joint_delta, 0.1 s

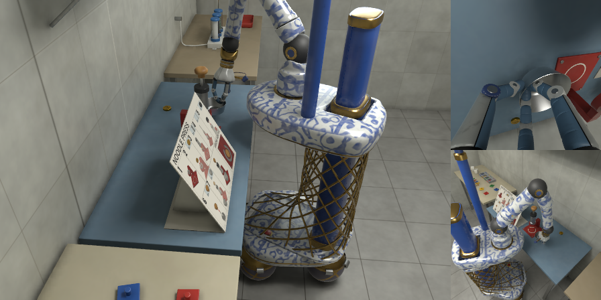R joints 7 35 -3 133 57 23 -148, 392 23 75, 3 30 -95, 10 95 30, 0, tips 0 -10 146, 6 4 146, -4 3 146. Torso joints 570. Base. Camera -474 1364 928, 43 -69 -58, -85 -53 -1

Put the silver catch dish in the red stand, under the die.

R434503536509509479503515t500518490i478487482m522487482 B500500500
